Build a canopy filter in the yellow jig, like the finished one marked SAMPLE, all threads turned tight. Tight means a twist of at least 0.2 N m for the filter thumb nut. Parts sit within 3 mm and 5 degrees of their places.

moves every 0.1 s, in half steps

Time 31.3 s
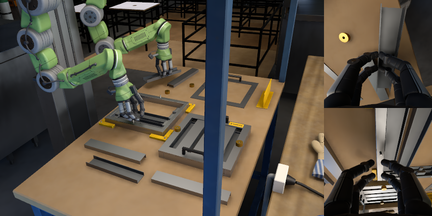C530 R469656512528596492545494589014t518485647i518515647m482515646r482486646e382621539 L499660625500600501445499584000t518507645i518495646m482495645r482506645e425618623

R468498397481504487500 L480492390497550500500
R468498397482504495500 L479492388497552500500i500536474m500533477
R468496397486504502500 L479492388498552501500
R470498396491504511500 L479490388498550501500
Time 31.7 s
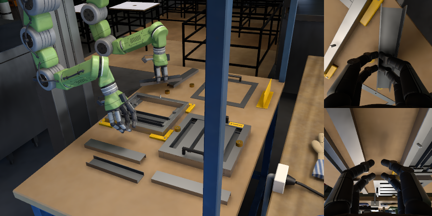C530 R463656491533592481546502589014t518485647i518515647m482515646r482486646e381621542 L495659603500600502479498598000t518507645i518495646m482495645r482506645e426617628

R471498395496504517500 L480490387498550501500
R473496393501502523500 L480490387498550501500
R471496395510502526500 L480490390498550501500
R472496399515502526500 L481490397496546501500
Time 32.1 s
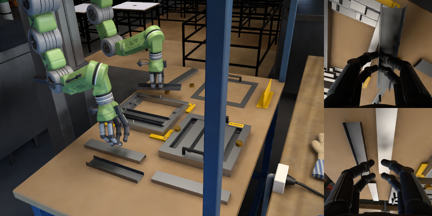C530 R456655466517597483547507588014t518485647i518515647m482515646r482486646e394621532 L490657577500600502519498598000t518507645i518495646m482495645r482506645e434617626

R476498409520502525500 L482492407496542501500
R479500422519500521500 L484494421498536501500
R481502436517500517500 L487498437500530500500
R484508455513500512500 L491510460498520501500
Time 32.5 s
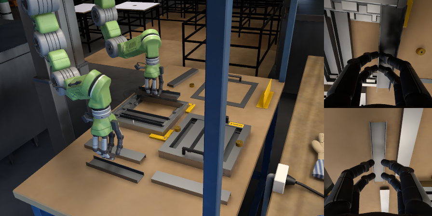C530 R452656451503600497547501588014t518485647i518515647m482515646r482486646e406615515 L487656561500600502542498591000t518507645i518495646m482495645r482506645e441617619

R489512470509500508500 L496520480497510500500
R493516483504500505500 L498522494
R496512493 L499518498
R499508498 L500512503
